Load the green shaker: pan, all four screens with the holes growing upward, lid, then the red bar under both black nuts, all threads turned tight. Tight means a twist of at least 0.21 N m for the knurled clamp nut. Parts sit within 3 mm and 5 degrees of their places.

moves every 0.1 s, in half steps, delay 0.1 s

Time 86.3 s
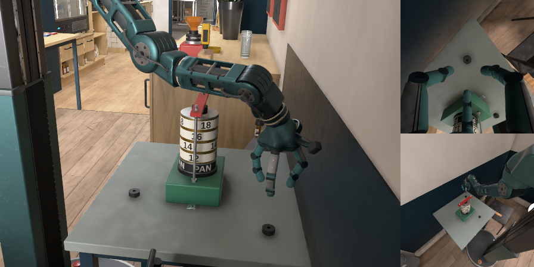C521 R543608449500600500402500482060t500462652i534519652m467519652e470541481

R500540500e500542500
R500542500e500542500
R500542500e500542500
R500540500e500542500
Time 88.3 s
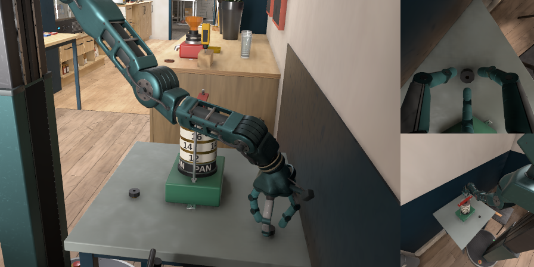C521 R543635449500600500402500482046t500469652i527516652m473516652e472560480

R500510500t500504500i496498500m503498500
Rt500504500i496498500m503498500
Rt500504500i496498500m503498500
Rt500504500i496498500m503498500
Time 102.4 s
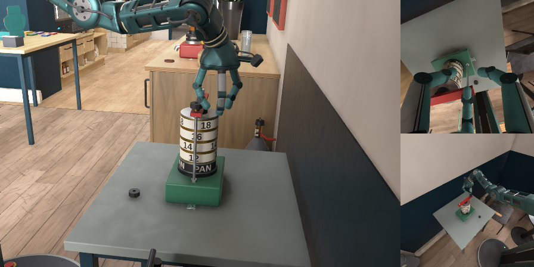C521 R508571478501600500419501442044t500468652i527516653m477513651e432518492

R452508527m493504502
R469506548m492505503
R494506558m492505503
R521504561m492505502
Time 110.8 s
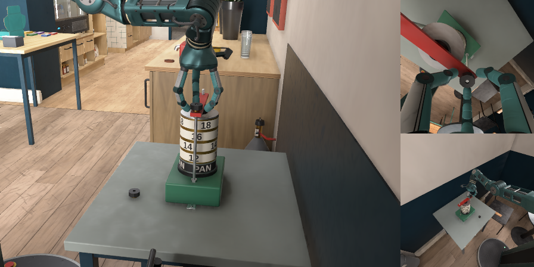C521 R496572485501600500510500401040t500472652i524514653m475515652e436509491

Rt500504500i495497500m504498500
Rt500504500i495497500m504498500
Rt500504500i495497500m504497500
Rt500504501i499500500m501500500
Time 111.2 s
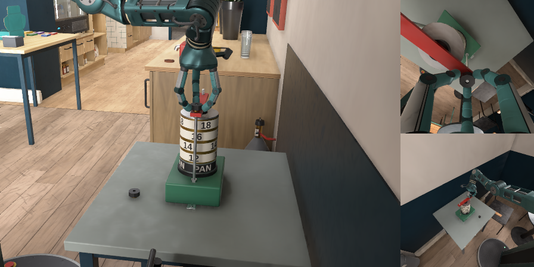C521 R496572485501600500510500401031t500476652i519511653m478512653e436509491

Rt500502499i495497498m504497498
Rt500511495i484491491m516491492
Rt500519490i474485483m526485485
R500500500500504500500t500522488i470483479m529483481
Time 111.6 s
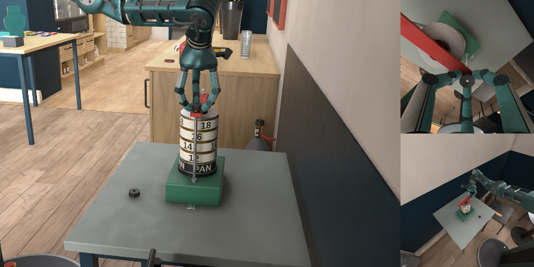C521 R496572485501600500510500401026t500479652i517510653m480512652e436509491

R500500500500526500500
R500498500500550500500
R500498500502564499500t500520489i472484480
R498498501502570499500i472484481
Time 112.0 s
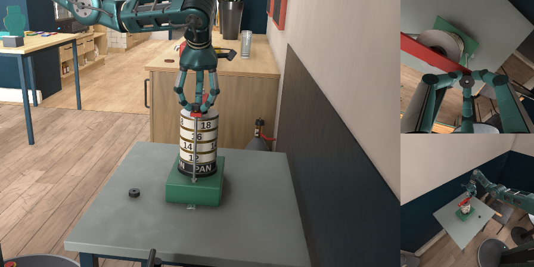C521 R497572485500600500493500400023t500481651i516509652m480511652e433515491

R496498501500572500500
R497498503500570500500
R497498503502554499500
R497498503500490500500
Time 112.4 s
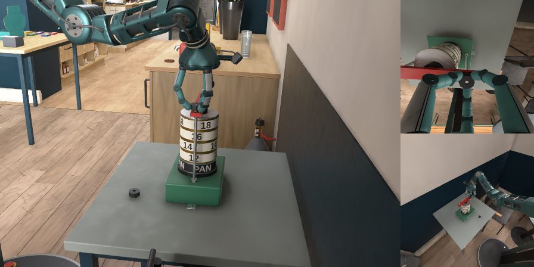C521 R497572484500600500447500415023t500481651i515509652m480512652e427527494

Rt500518491i473486481m530483481
hold
R496498501i473486482
Ri473486482
Rt500514493i479489487m524487487
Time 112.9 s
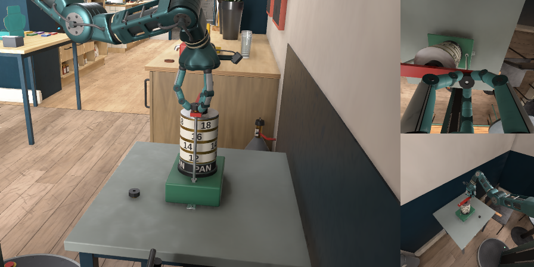C521 R497572484500600500451500413023t500482651i515509652m479512652e427526493

Rt500505498i492496497m509495497
R496496501t500499500i501500500m499500500
Rt500499500
Rt500499499i501501499m499501499
Rt500498499i501501499m499501499
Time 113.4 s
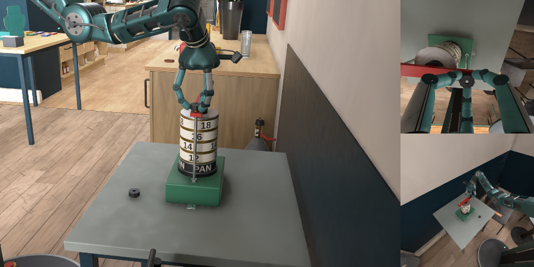C521 R497572484501600500451500413027t500479651i517510653m478513653e427526493

R498496501t500494500i505503499m496503500
R498482501t500486501i514508499m491505500
R496466500t500485502i517510500m489506500
R477460500i511507501m493504500
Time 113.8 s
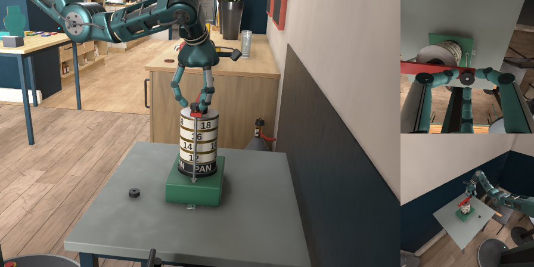C521 R496569485500600500451500413046t500469651i526515652m472516652e427526493

R449470500
R424506503
R412542504500502500500t500499500
R410570506
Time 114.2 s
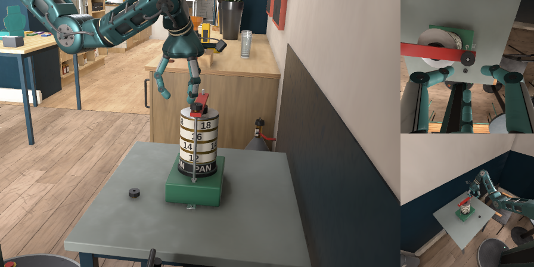C521 R485567485501600499451500413060t500462652i534520653m467519652e422533494

R417582508
R427590506501500502500
R434594506
R440598506
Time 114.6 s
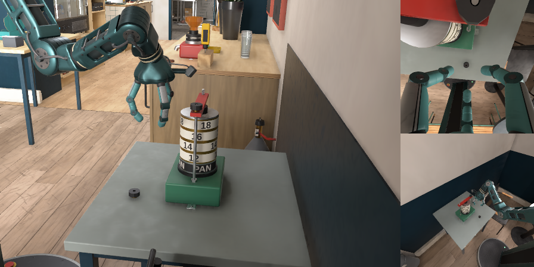C521 R468584486501600500450500413061t500461652i534520653m467519652e405548498

R446600504
R456604502
R465608503
R477608502
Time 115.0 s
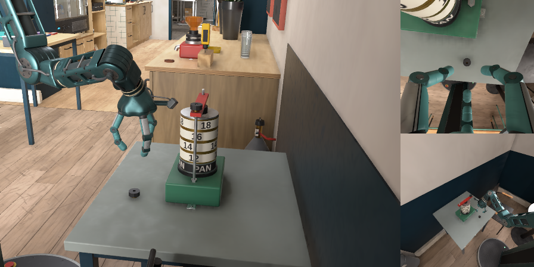C521 R458603487501600500450500413061t500461652i534520653m467519652e392555503

R487602501
R494580500
R498552501500500500500
R500524500
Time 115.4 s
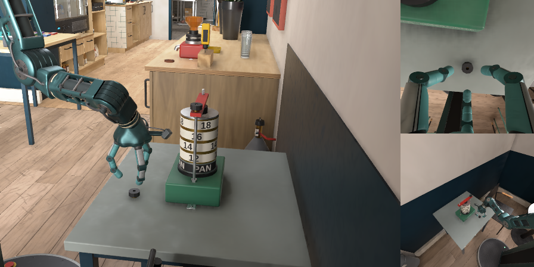C521 R455624487500600500450500413061t500461652i534520653m467519652e389556504

hold
R500500500
hold
Rt500503500i497499500m502499500
R500506500t500505500i496497500m504498500
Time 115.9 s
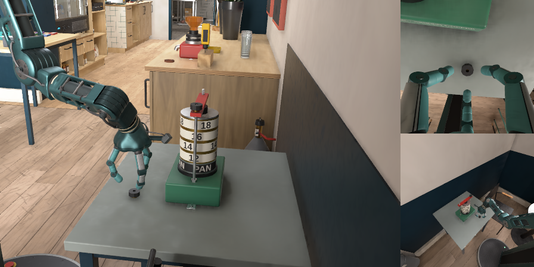C521 R455627487500600500450500413061t500461652i534520653m467519652e389556504

R500514500t500505500i496497500
R502524499t500505500i496497500m504498500
R502530499t500505500i496497500m504498500
R502532499t500505500i496497500m504498500
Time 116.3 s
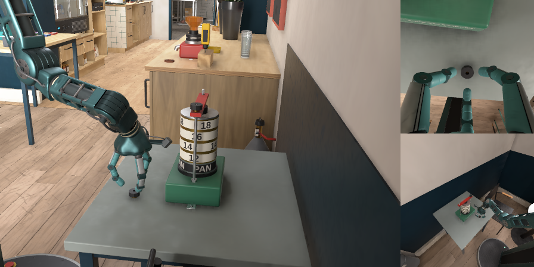C521 R455630487500600500450500413050t500467652i529517653m471517652e390556503

R500530500t500505500i496497500m504498500
R500524500t500505500i496497500m504498500
R500520500t500505500i496497500m504498500
Rt500505500i496497500m504498500
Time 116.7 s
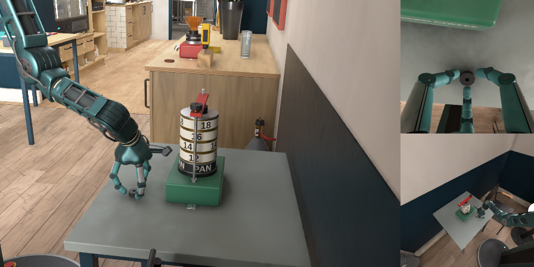C521 R455637487500600500450500413037t500475652i524514653m476514652e392555502

Rt500505500i496497500m504498500
Rt500505500i495497500m504498500
R498500501t500505500i495497500m504498500
Rt500502499i497498499m503498499
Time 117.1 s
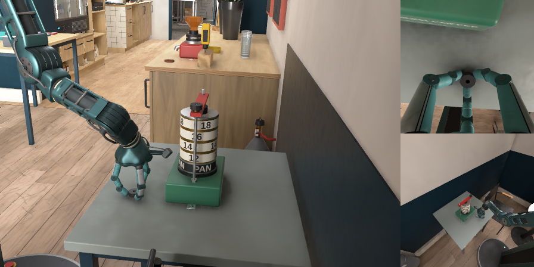C521 R455638487500600500450500413028t500480653i520511653m479512653e393555502

Rt500506497i491495496m509495496
Rt500511494i486492492m514492492
Rt500512494i485491491m515491492
hold
